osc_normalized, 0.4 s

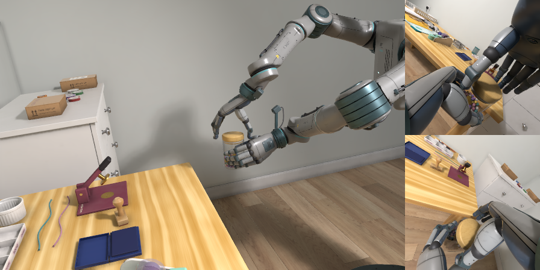R 606 162 129, 0 -1 -100, 100 -2 0, 93, tips 15 -7 122, 21 101 120, 4 102 123, -13 103 119, -28 99 100. L 607 164 78, 91 -28 -31, -29 -96 2, 62, tips 8 -8 123, 21 -84 123, 4 -86 123, -12 -87 120, -28 -86 105. Camera 458 1170 493, 22 -92 -33, -97 -20 -11

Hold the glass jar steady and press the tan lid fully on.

[0.000, 0.000, 0.000, 0.000, 0.000, 0.000, -1.00, 0.000, 0.000, 0.000, 0.000, 0.000, 0.000, 0.000, 0.000, 0.000, 0.000, 0.000, 0.000, 0.000, 0.000, 0.000, 0.000, 0.000, 0.000, 0.000, 0.000, 0.000, -0.01, 0.007, 0.001, -0.002, -0.006, -0.001, -0.005, 0.000, 0.000, 0.000, 0.000, 0.000, 0.000, 0.002, -0.005, -0.001]
